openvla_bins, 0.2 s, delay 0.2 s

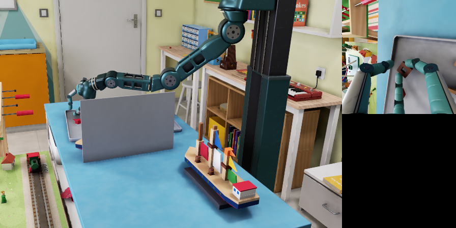R -455 -20 1740, -56 76 33, 82 55 11, 32, tips 0 -22 152, 22 13 153, -22 13 153. Base. Camera 624, 3 -94 -34

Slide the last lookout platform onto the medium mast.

128 128 128 128 128 128 30 128 128 128 127 127 128 129 127 128 128 128 128
